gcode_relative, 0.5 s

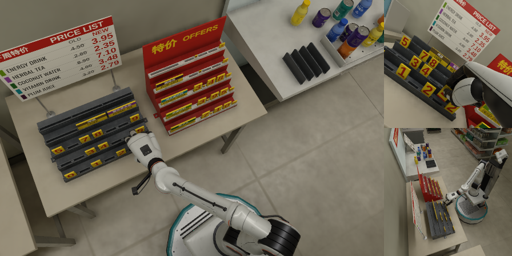R 612 151 93, 40 -2 -92, 91 -6 40, 0, tips 26 75 170, 31 96 181, 4 89 181, -13 47 95, -28 47 89. Base. Camera 223 278 1353, 24 -28 -93, -58 -81 9

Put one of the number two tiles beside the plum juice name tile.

G91 G1 X22.8 Y-57.4 Z73.0 A0.0 B0.4 C0.9 S0.0
M100 (thumb) 0.2 1.1 -1.0
